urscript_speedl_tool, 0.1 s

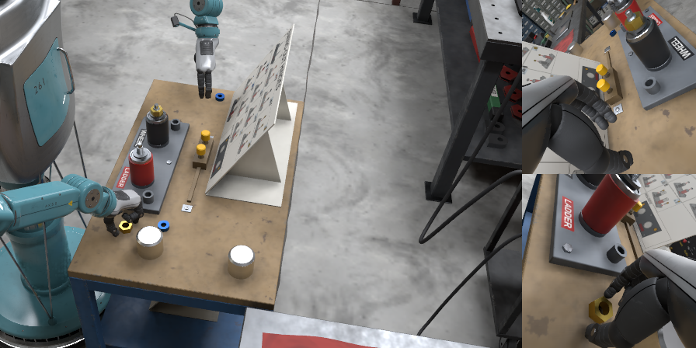R -229 1108 916, 0 100 0, 69 0 72, 25, tips 15 19 124, 16 74 125, 6 43 74. L -80 1030 1353, -1 100 0, -15 0 99, 41, tips 15 -18 124, 21 -74 125, 5 -74 125. Base. Camera 1123, 6 71 71, 100 -8 0

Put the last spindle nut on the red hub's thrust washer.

speedl(in_tool([0.000, 0.000, 0.000, 0.00, 0.00, 0.00]), a=5) # right
rq_move(187) # right
set_thumb([0.000, 0.000, 0.000]) # right
set_index([0.000, 0.000, 0.000]) # right
set_middle([0.000, 0.000, 0.000]) # right
speedl(in_tool([-0.137, 0.155, 0.097, 0.01, -0.03, 0.59]), a=5) # left
rq_move(172) # left
set_thumb([0.012, -0.083, -0.016]) # left
set_index([0.000, 0.055, -0.014]) # left
set_middle([0.000, 0.023, -0.011]) # left
set_base([0.000, 0.000, 0.00])
